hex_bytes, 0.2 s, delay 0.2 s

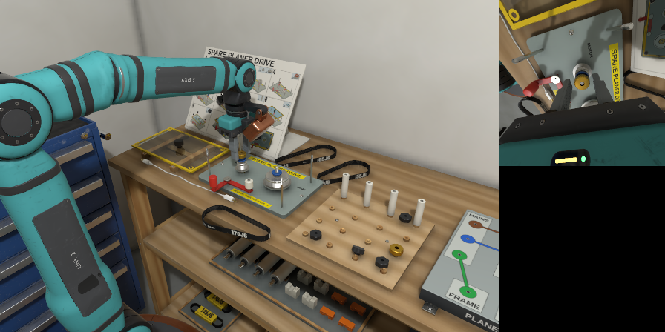R -48 535 972, 0 100 0, 67 0 74, 39. Camera 612, -2 51 86, 100 5 0

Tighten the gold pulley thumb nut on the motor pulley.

7FB7F980280B8022B8A4C
